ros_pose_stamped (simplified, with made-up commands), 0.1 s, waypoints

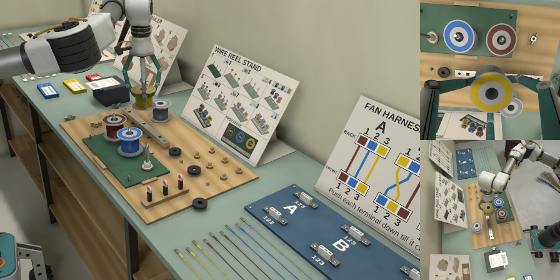R 638 -57 159, 1 0 -100, 23 97 0, 49, tips 0 -29 198, 28 17 199, -27 17 199. Base. Camera 295 -1312 747, 37 78 -50, 91 -40 5
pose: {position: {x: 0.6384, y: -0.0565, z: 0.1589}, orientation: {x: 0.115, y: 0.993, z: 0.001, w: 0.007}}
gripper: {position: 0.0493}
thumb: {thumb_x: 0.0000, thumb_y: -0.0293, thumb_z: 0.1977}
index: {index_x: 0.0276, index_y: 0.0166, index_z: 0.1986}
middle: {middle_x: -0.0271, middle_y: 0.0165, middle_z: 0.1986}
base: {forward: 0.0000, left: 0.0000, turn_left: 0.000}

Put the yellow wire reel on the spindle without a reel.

pose: {position: {x: 0.6267, y: -0.1064, z: 0.1704}, orientation: {x: 0.114, y: 0.993, z: 0.002, w: 0.002}}
gripper: {position: 0.0344}
thumb: {thumb_x: 0.0000, thumb_y: -0.0141, thumb_z: 0.1945}
index: {index_x: 0.0008, index_y: 0.0022, index_z: 0.1896}
middle: {middle_x: -0.0021, middle_y: 0.0043, middle_z: 0.1905}
base: {forward: -0.0004, left: 0.0003, turn_left: -0.001}
